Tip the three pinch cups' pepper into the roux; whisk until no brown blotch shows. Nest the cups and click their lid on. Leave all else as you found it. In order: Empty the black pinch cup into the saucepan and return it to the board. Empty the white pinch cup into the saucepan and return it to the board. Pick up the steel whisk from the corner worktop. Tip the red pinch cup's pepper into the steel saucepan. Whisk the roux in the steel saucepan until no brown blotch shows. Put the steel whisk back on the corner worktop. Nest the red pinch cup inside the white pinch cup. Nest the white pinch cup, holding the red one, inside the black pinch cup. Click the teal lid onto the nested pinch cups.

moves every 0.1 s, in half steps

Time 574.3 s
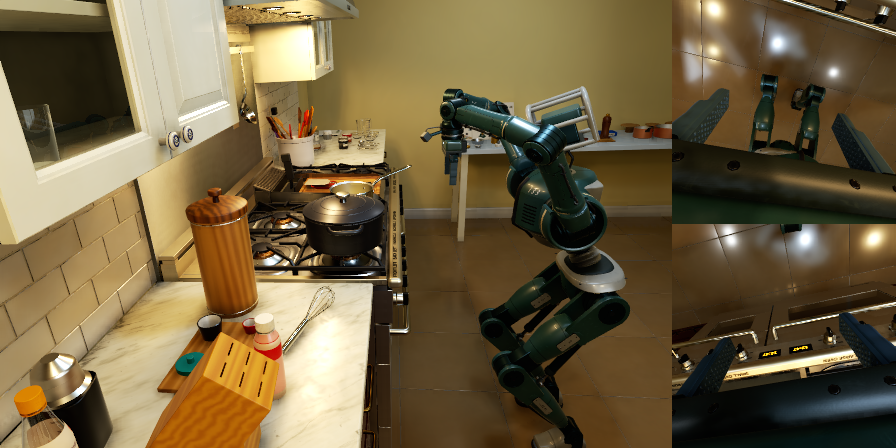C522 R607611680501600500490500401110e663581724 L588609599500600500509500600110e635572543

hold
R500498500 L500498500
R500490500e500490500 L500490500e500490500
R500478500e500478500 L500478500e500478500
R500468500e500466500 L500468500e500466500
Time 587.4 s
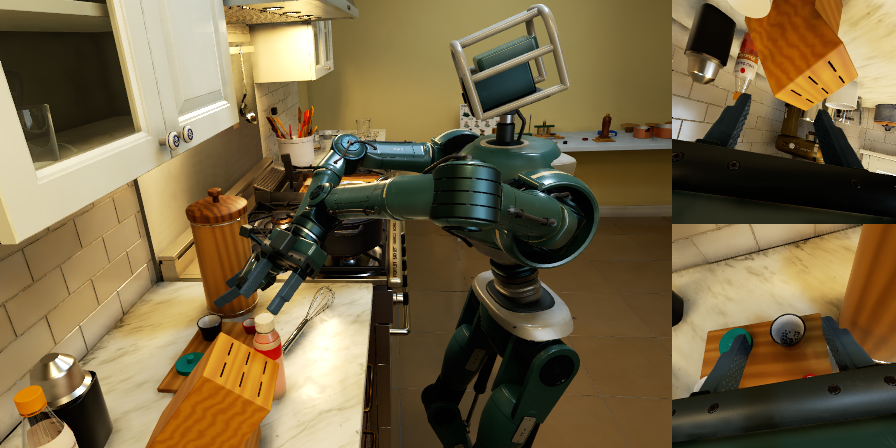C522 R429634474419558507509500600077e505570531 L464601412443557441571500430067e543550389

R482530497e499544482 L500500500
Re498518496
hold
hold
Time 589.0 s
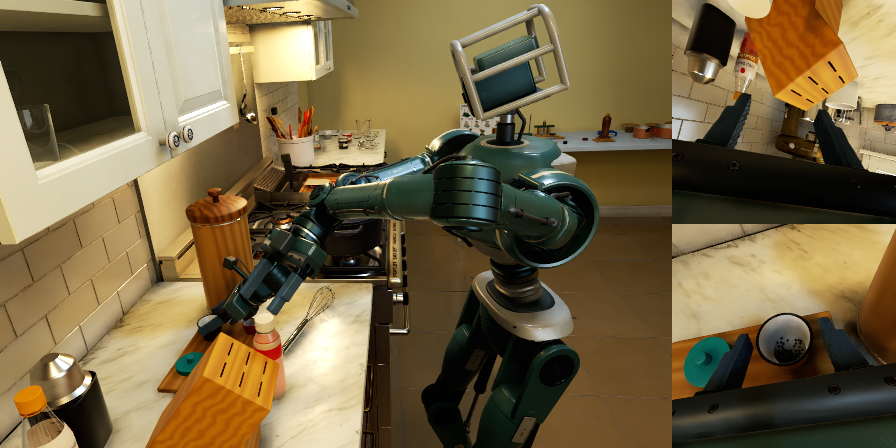C522 R418651475419557510512500599071e507591523 L464601412442557441571500430067e542550389

hold
R500500500500500500497
hold
R500500500500500500497
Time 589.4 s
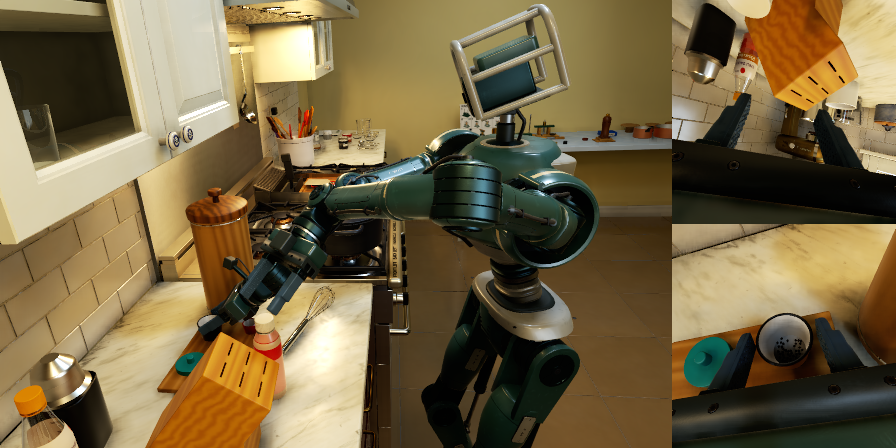C522 R418651475419557510512500599065e507591523 L464601412442557441571500430067e542550389

hold
R500500500500500500497
hold
R500500500500502500497
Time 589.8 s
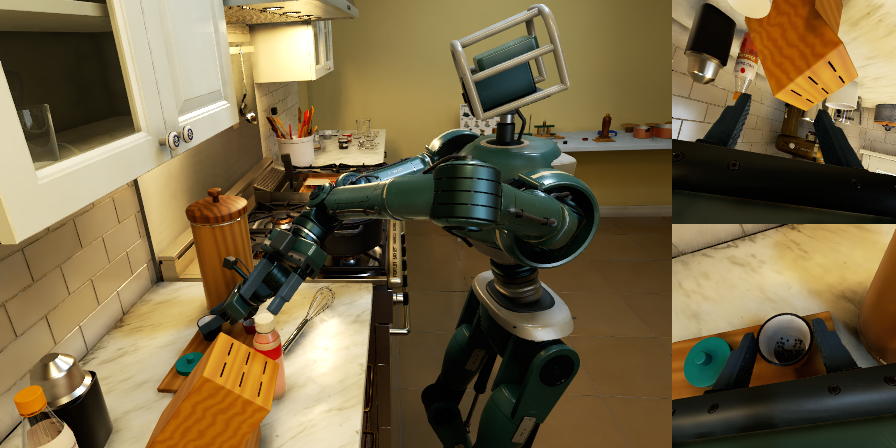C522 R418651475419557510512500599059e507591523 L464601412442557441571500430067e542550389

hold
R500500500500500500500
R500500500
hold
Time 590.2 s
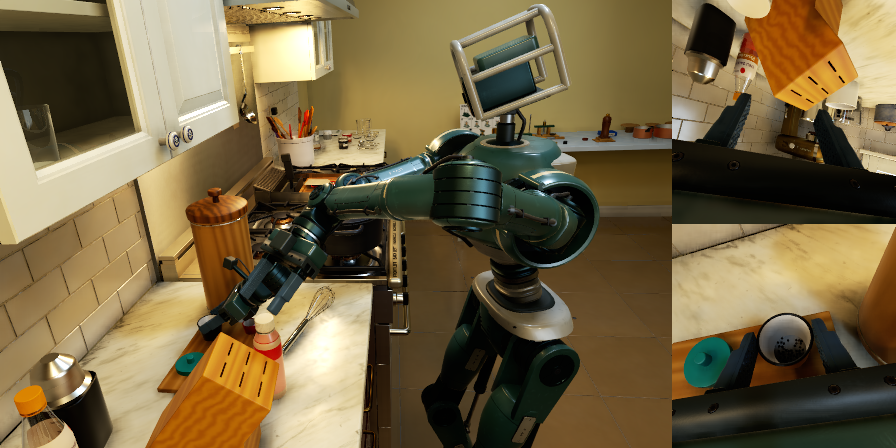C522 R418651475419557510512500599057e507591523 L464601412442557441571500430067e542550389

hold
R500484500500500500495
R502466500
R508440499500496500500
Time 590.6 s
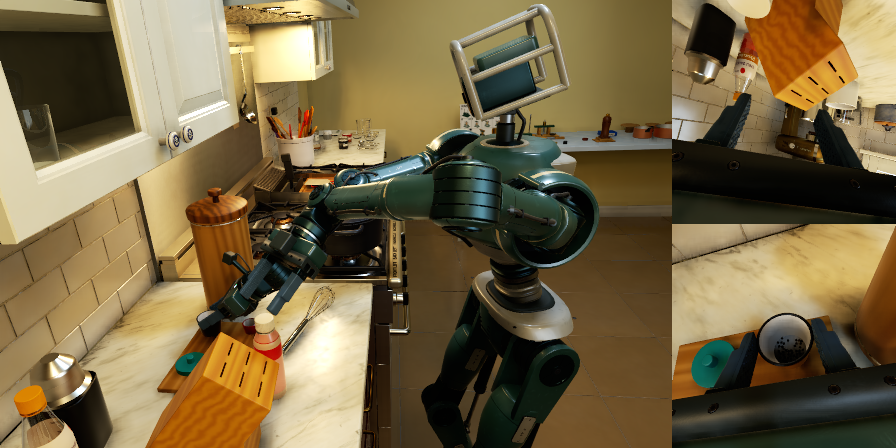C522 R419647475419557510512500599057e507589524 L464601412442557441571500430067e542550389

R516420501500490500500
R528404500500482500500
R538396501500476500500
R548394502500472500500
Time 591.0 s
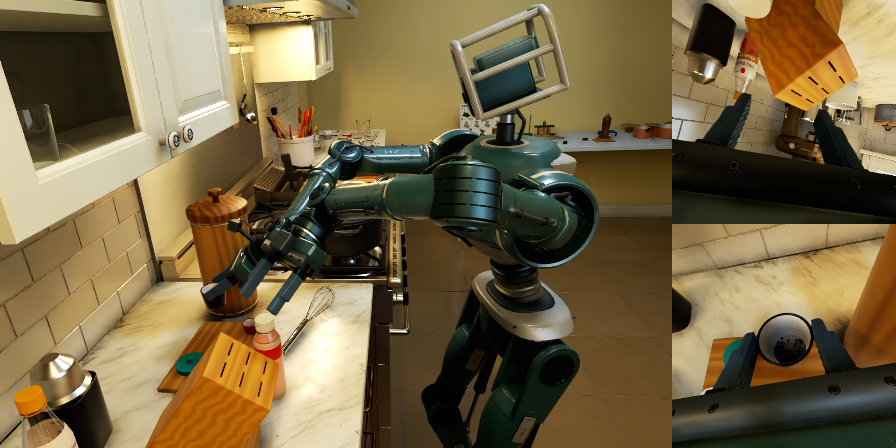C522 R425627475418557498498500600057e503573537 L464601412442557441571500430067e542550389

R552396504500472500500e508410576 L500496500
R555398508500470500500 L500476500
R557398511500466500500 L498452502
R561404515500464500500 L495422508
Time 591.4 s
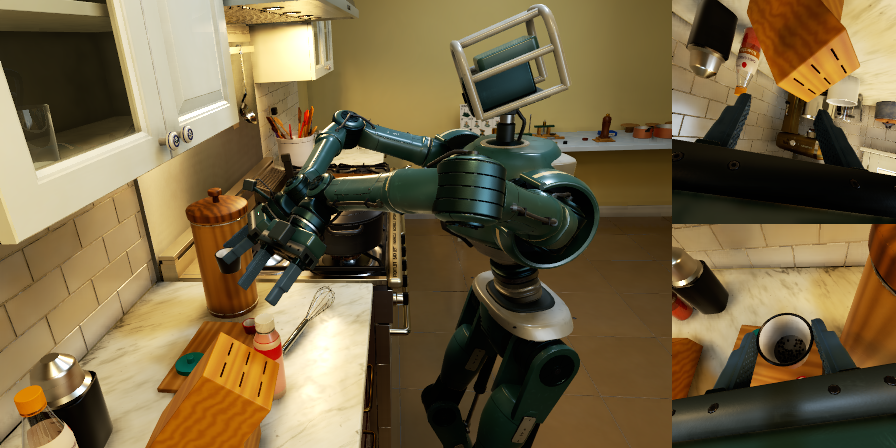C522 R437606477420557480476500597057e506556553 L464594412442557442571500430067e543548389

R566404519502462500500 L489400515e510458521
R570408522502460500500 L480392526e503454536
R575414528500458500500 L471402539500500498500
R577424536500454498500e551474602 L456430556
